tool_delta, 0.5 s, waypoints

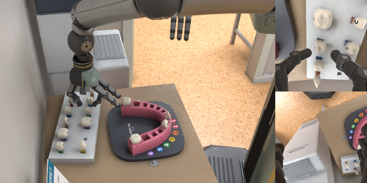R 153 519 1007, 0 100 0, -12 0 -99, 126, tips 0 -75 145, 23 74 147, 0 74 147, -23 74 147. L -156 703 807, -1 100 1, -100 -1 -1, 32, tips 0 26 145, 23 -103 129, 0 -24 146, -23 -102 129. Camera 790, 1 63 78, 100 -2 0

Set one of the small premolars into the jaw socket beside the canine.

R500500500 L500499526500500499501t500500500i500501500m500500500r500500500
